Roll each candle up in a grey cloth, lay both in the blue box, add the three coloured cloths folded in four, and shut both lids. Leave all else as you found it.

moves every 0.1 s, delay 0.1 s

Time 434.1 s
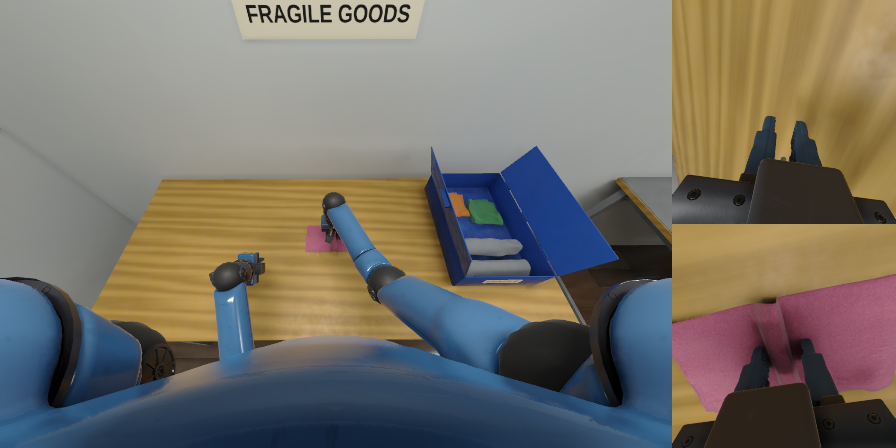C558 R497707362500600501600500500037e532638290 L432688324499586551500551414020e453650218 E500558

R501504497
R500504497499500500493
hold
R501504497500499500494
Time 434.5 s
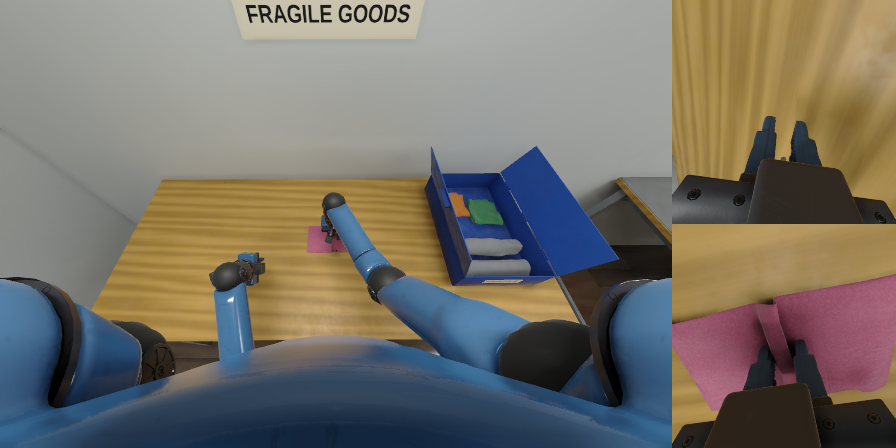C558 R497707361500600500600500500024e532638289 L432688324499586551501551414020e453650218 E500558

hold
R500504497499500500494
hold
R500504497500500500493
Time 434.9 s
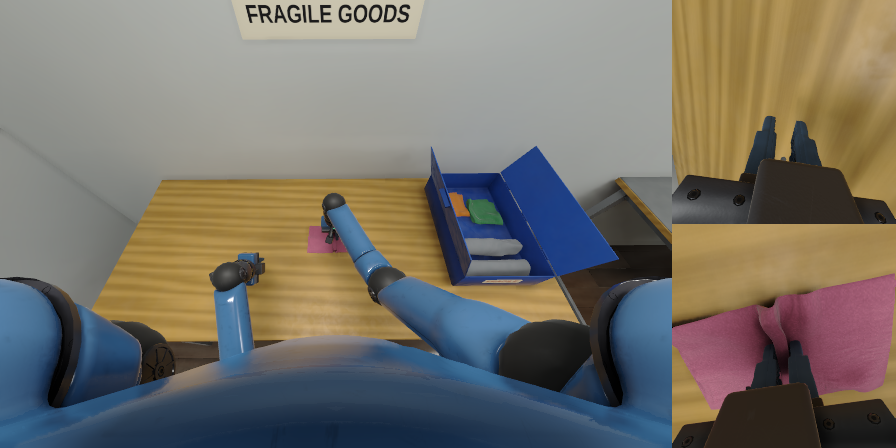C558 R497707361500600500600500501014e532638289 L432688324499586551500551414020e453650218 E500558

R501504496500500500493
R500504497499500500494
R500504498499500500494
R501503498499500500494
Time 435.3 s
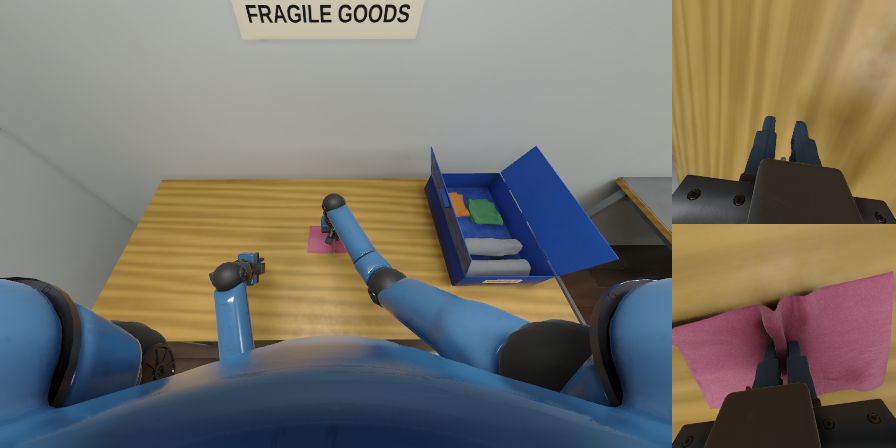C558 R497707360500600501600500501012e532639288 L432688324499586551500551414020e452650218 E500558

hold
R500504498
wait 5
R500496499
R501490498
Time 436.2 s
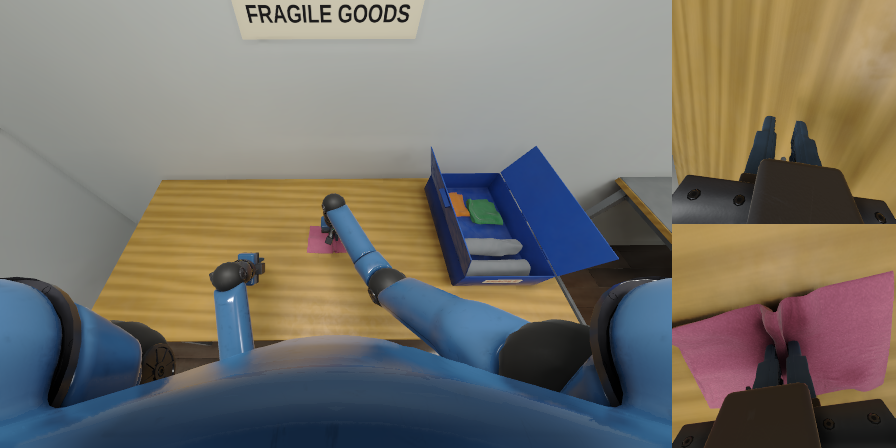C558 R497707360500600500600500501010e532639288 L432688324499586551500551414020e452650218 E500558

R501482499499501501495
R500476500
R500473501500501502500
R500473500500502503500
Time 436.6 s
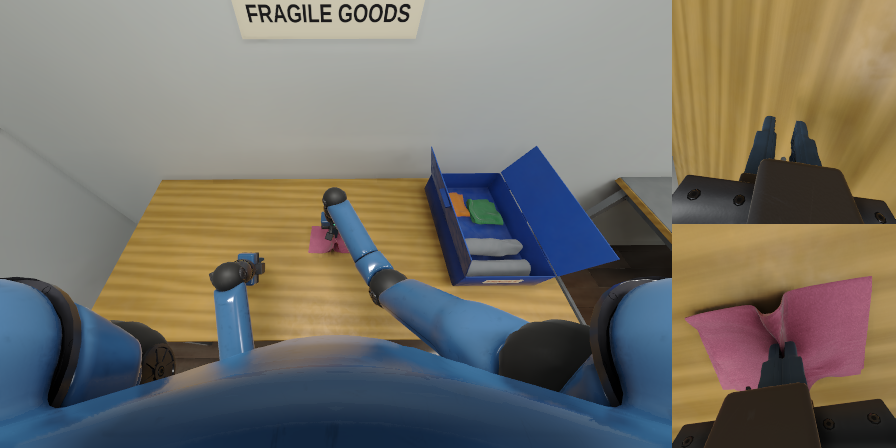C558 R497698360498600500600502500003e533639287 L432688324499586550500550414020e453650218 E500558

R501473501500502504500
R501473502500503505500
R502473502500504506500
R502474502500504506500
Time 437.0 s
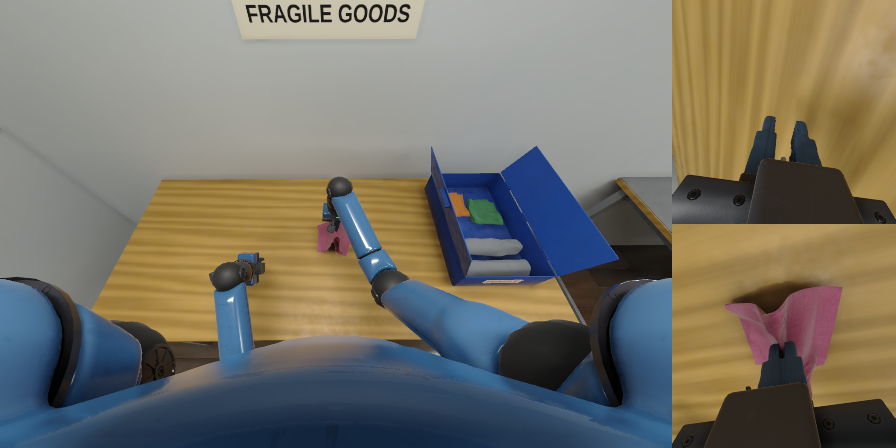C558 R498686360491600500600509496003e534640287 L432688324499586551501551414020e453650218 E500558

R502474502500505507500
R502474503500505507500
R502479502500504505500
R501486501500503504500
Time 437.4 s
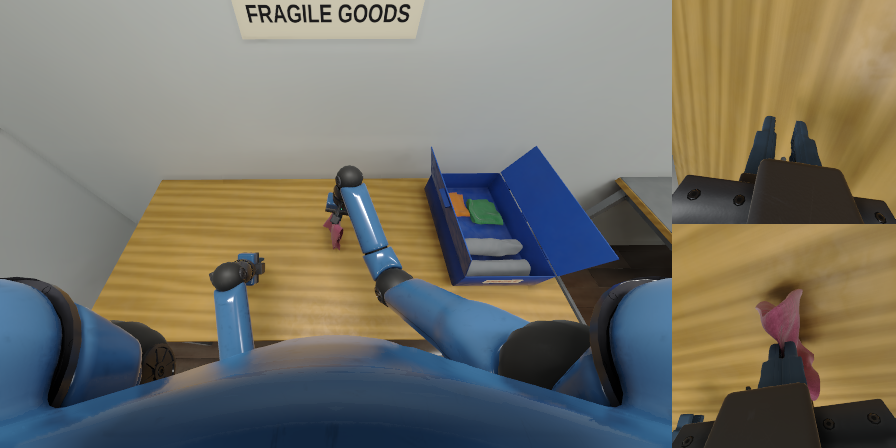C558 R499675361482598502598518489003e536640288 L432688324499586551500551414020e453650218 E500558

R501493501
hold
hold
hold
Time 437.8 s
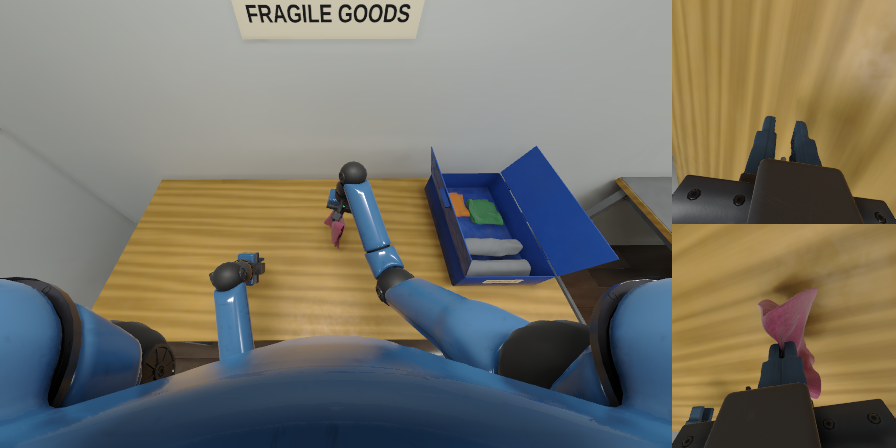C558 R499673361479598502597521487003e537640289 L432688324499586550501550414020e453650218 E500558

hold
hold
hold
hold
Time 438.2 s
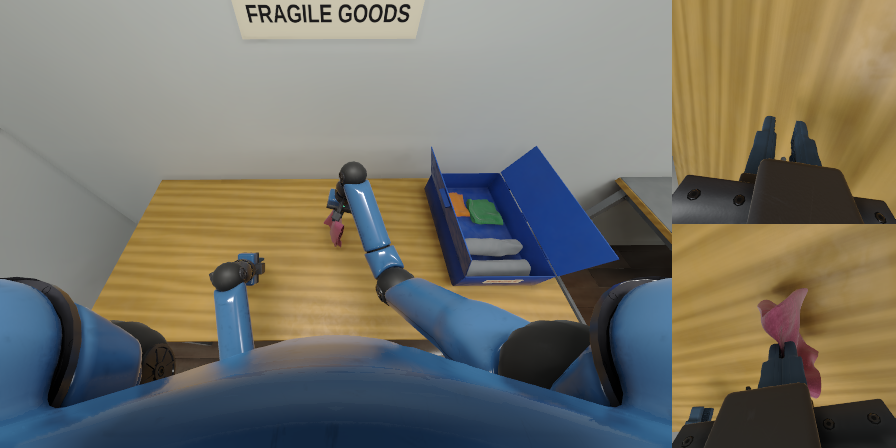C558 R499673361479598502597521487003e537640289 L432688324499586550500550414020e453650218 E500558

hold
hold
hold
hold
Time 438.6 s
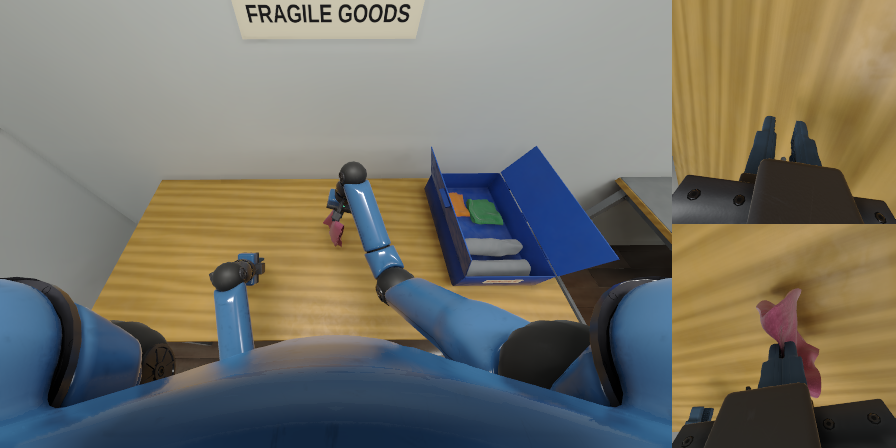C558 R499673361479598502597521487003e537640289 L432688324499586550501550414020e453650218 E500558

hold
hold
hold
hold
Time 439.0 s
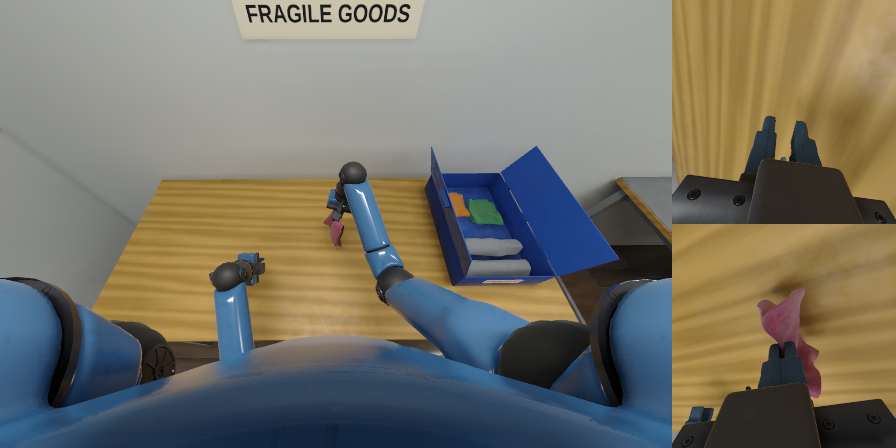C558 R499673361479598502597521487003e537640289 L432688324499586550500550414020e453650218 E500558

hold
hold
hold
hold
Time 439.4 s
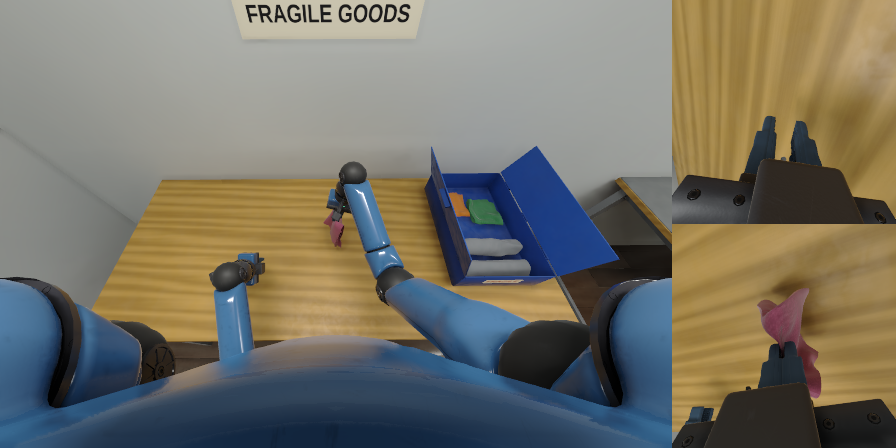C558 R499673361479598502597521487003e537640289 L432688324499586550500550414020e453650218 E500558

hold
hold
R501493500501503503500
R503485500502505507500
